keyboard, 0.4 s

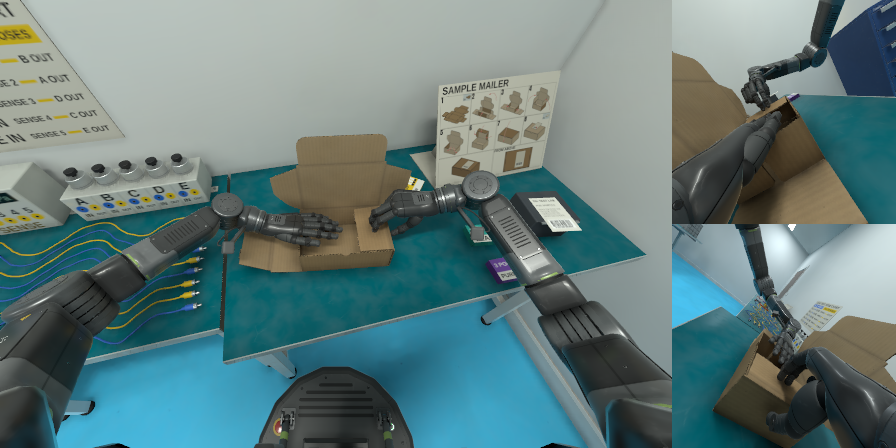R 120 491 366, -49 87 3, -87 -49 -3, 45, tips 15 12 124, 23 72 125, 6 73 126, -10 40 66, -21 39 60. L -76 561 346, 46 88 -13, -89 46 -8, 28, tips 50 -106 74, 27 -144 97, 4 -154 102, -18 -145 98, -40 -122 86. Base. Head 0 47. Camera 569, 0 79 61, 100 0 0

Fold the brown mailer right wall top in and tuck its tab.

R> a1 f1 l4 x10 thumb 0 2 0 index 0 -1 0 middle 0 -1 0 ring 0 0 -2 little 0 0 -1 L> little 0 -1 -1
